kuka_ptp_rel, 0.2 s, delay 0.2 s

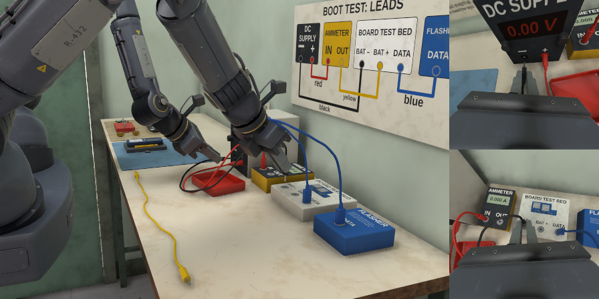R joints 5 44 21 102 -100 24 76, 601 -93 83, 62 17 -77, 26 -97 -1, 9. L joints -12 47 1 122 -136 50 -53, 530 148 42, 76 16 -63, -2 -96 -26, 9. Torso joints 502. Base. Camera 215 -837 341, 31 91 -26, 95 -33 0

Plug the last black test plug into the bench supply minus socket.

R: PTP_REL {A1 -0.01, A2 1.03, A3 -0.18, A4 -0.17, A5 -2.13, A6 0.05, A7 1.91}
R: GRIP(0.5)
L: PTP_REL {A1 0.18, A2 0.26, A3 -0.27, A4 -1.31, A5 0.15, A6 -0.95, A7 -0.72}
L: GRIP(0.4)
